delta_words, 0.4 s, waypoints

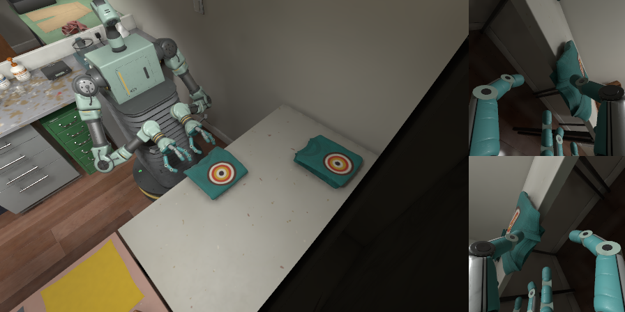R -301 916 693, 68 34 -65, -23 94 25, 83, tips 0 -50 147, 43 25 147, -43 25 147. L -190 914 796, 61 35 -71, 24 -94 -25, 83, tips 0 50 147, 43 -25 147, -43 -24 147. Base. Camera 901, -4 78 62, 100 6 0

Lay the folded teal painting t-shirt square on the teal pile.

R right 26 down 2 near 27 open 1t500500500i500500500m501500500 L right 26 down 3 near 27 open 1t500500500i500500500m500500500 B500500500
